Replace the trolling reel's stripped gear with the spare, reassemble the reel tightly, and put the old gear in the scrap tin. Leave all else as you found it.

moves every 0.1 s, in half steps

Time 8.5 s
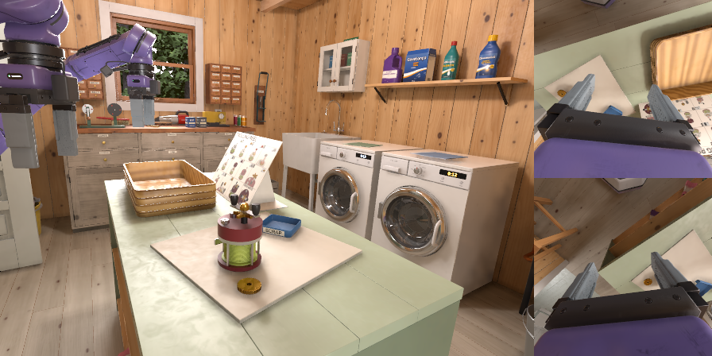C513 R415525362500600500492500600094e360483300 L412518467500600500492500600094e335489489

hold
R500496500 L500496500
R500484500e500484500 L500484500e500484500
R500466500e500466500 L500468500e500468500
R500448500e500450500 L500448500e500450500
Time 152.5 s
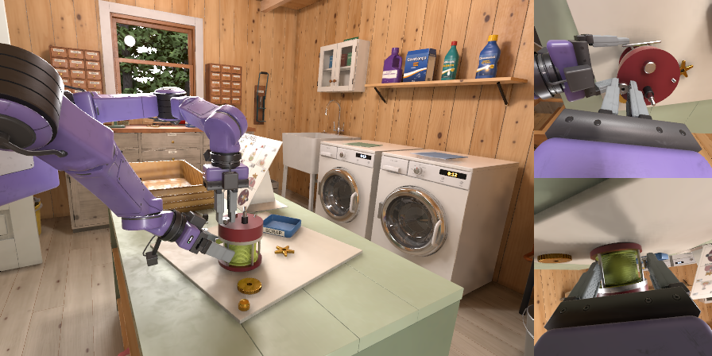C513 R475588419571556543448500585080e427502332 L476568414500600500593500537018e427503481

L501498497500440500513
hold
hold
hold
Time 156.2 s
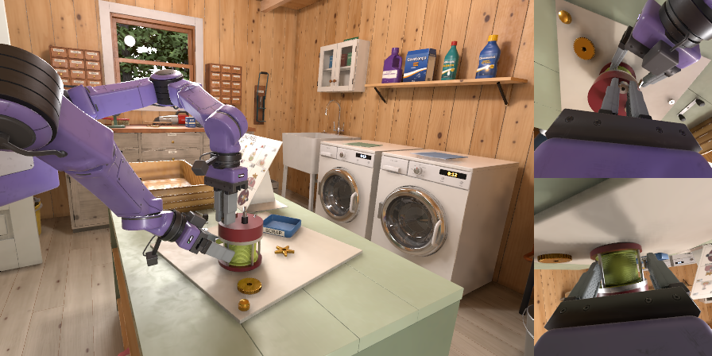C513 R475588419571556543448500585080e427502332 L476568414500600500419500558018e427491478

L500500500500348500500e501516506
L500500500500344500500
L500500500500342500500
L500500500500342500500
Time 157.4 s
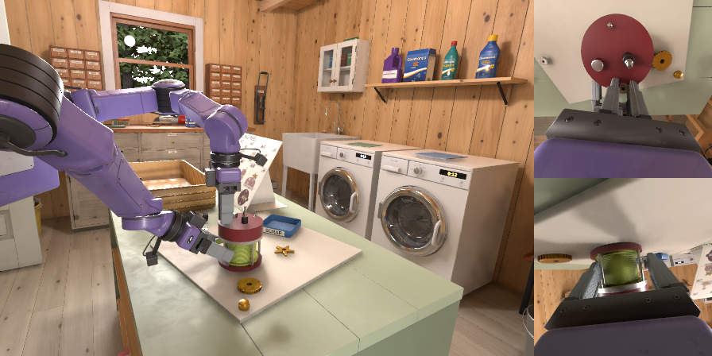C513 R475588419571556543448500585080e427502332 L476568414500600500540500409018e427498480

L499496498500342500500
L499496498500342500500
L499494498500342500500
L499494498500342500500e503520501
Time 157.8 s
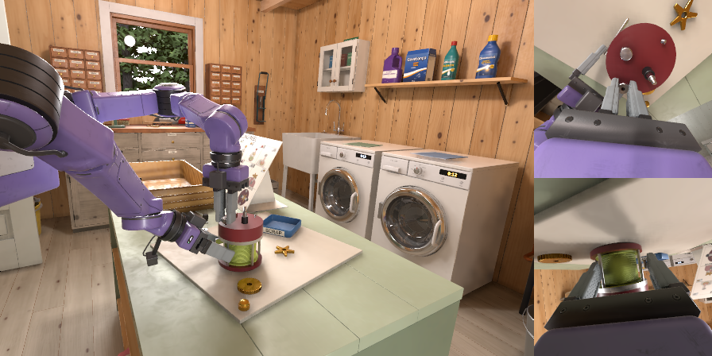C513 R475588419571556543448500585080e427502332 L476568414500600500596500472018e427500481

L500496500500348500500
L500498500501390502500
L500498500500438500500
L500498500500476500500
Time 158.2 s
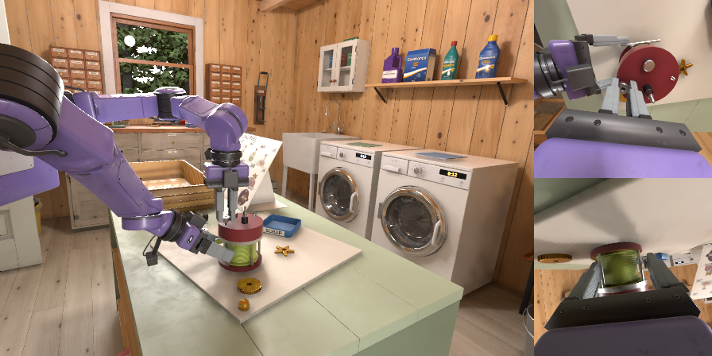C513 R475588419571556543448500585080e427502332 L476567414500600500593500536018e427502481

hold
hold
hold
L496474502500502500500
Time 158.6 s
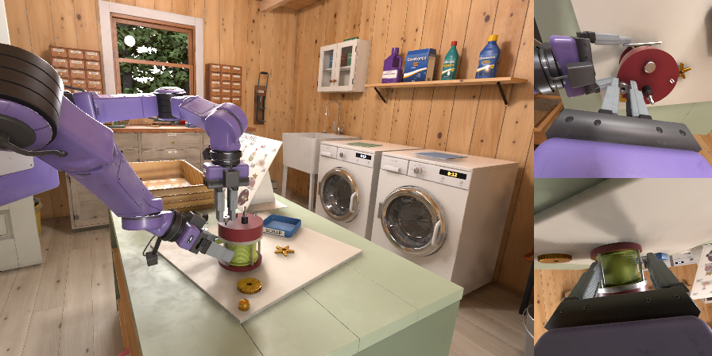C513 R475588419571556543448500585080e427502332 L476567414500600500591500542018e427502481

L489448505500508500500
L474428516500524500500
L455430531500542500500
L428460551501566502500
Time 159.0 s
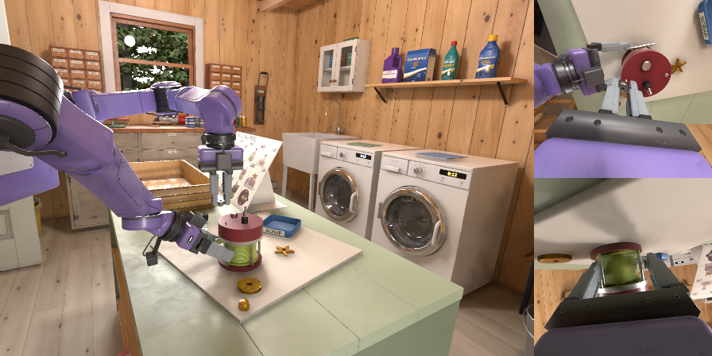C513 R475588419571556543448500585080e427502333 L473558416500600500595500532018e424498484

L406492565501586502500
L391518576501600502500
L384530579501606502500
L381540578501606502500
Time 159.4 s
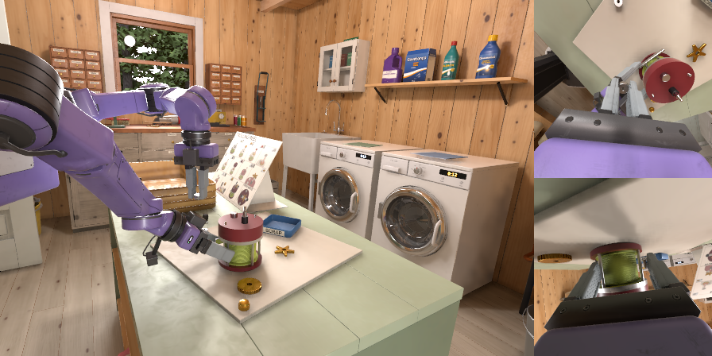C513 R475588419571556543448500585080e427502332 L455559429501600500597499475018e411499497

L386550574501602502500
L403576562501588502500
L423600549501570502500
L450624531501544502500
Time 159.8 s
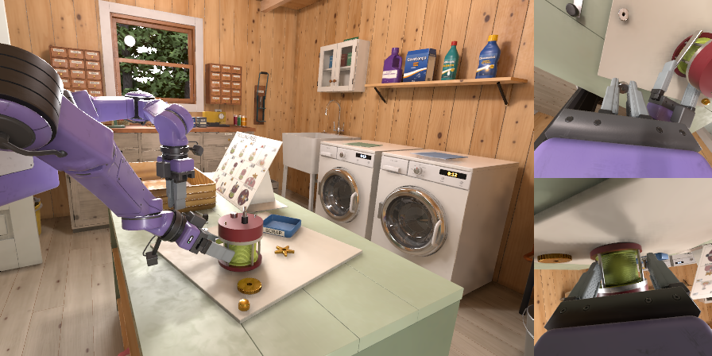C513 R475588419571556543448500585080e427502332 L440571438500600500575500434018e394506507

L472632517500524500500
L487624506500510500500
L495608502
L498582501
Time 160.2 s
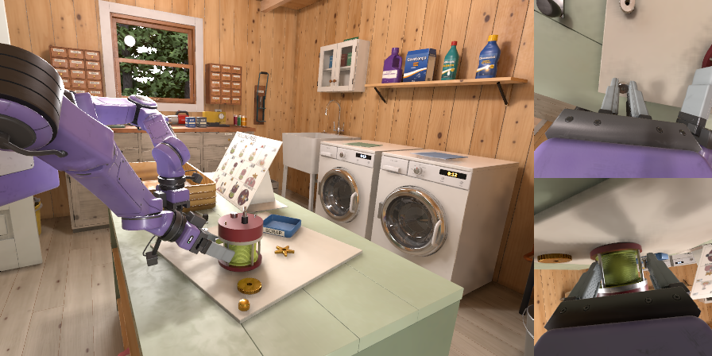C513 R475588419571556543448500585080e427502332 L438591440499600500570501429018e394509507

L498558501
L498532501
hold
hold
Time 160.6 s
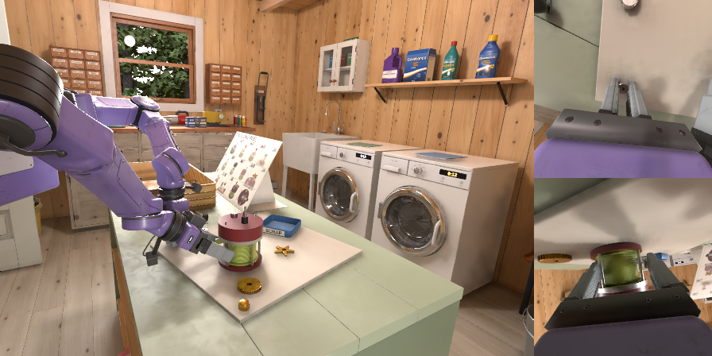C513 R475588419571556543448500585080e427502332 L438596440500600500570500429018e396510506

hold
L499502498500500500511
hold
hold
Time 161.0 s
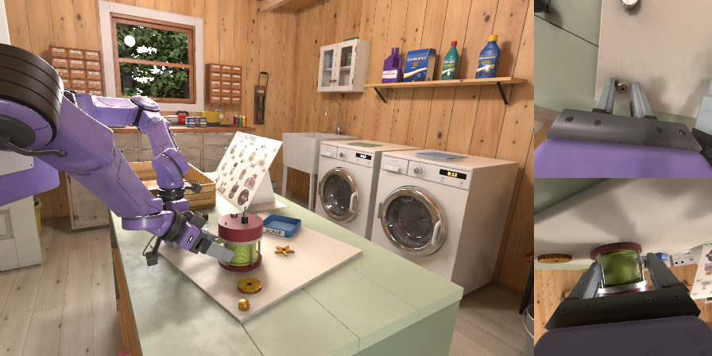C513 R475588419571556543448500585080e427502332 L438596440500600500570500429029e396510506

L500500500
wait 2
L504468498
L512436497
L533402490500502500500
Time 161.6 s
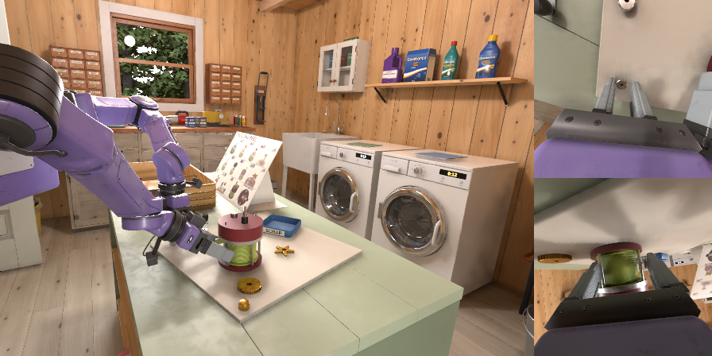C513 R475588419571556543448500585080e427502332 L439591440500600500570500429029e396510506

L556388482500504500500
L584392472501506502500e556468473
L605402465501506502500e577462457
L618414461500506500500
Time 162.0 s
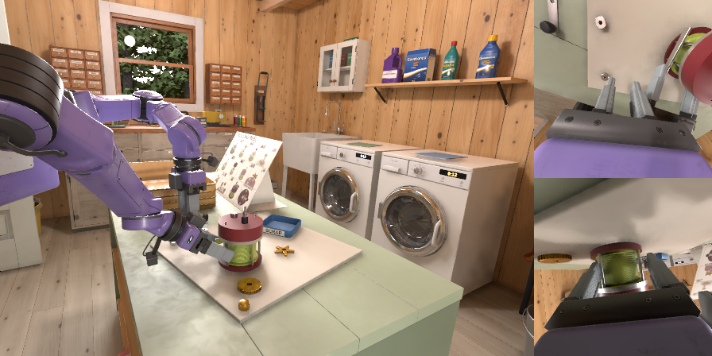C513 R475588419571556543448500585080e427502332 L452574436500600500568501427029e402505503

L626422458500506500500
L628424457499508498500
L621432458500508500500
L602458464
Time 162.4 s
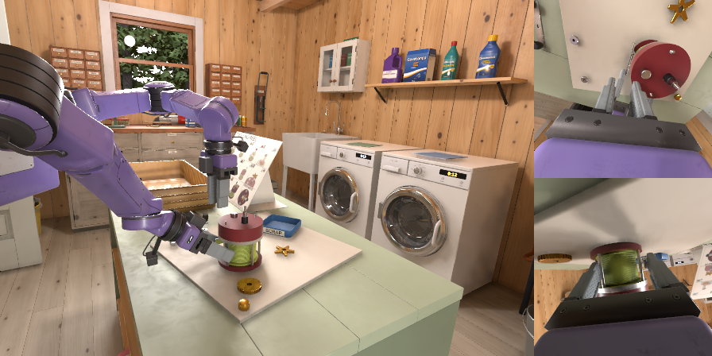C513 R475588419571556543448500585080e427502333 L472562429499600500565501424029e416498493

L578490474499504498500
L548508485
L524510494499502498500
hold
